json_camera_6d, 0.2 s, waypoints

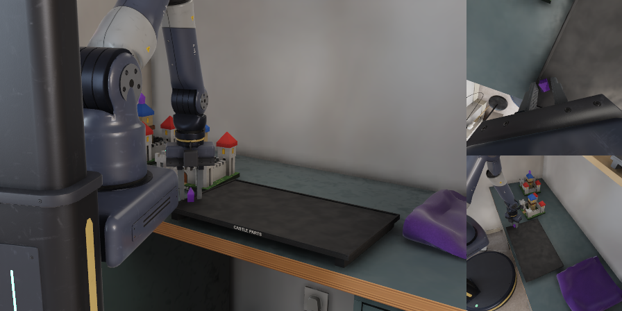R -101 90 1339, -1 97 25, 99 -2 10, 29. Base. Camera 1202, 1 -97 -25
{"arm": {"position": [-0.101, 0.090, 1.339], "rotation": [-0.105, -0.252, 0.962, 0.994, -0.017, 0.104], "gripper": 0.029}, "base": [0.000, 0.000, 0.000]}

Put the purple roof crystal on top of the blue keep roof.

{"arm": {"position": [-0.101, 0.089, 1.339], "rotation": [-0.105, -0.253, 0.962, 0.994, -0.017, 0.104], "gripper": 0.000}, "base": [0.000, 0.000, 0.000]}
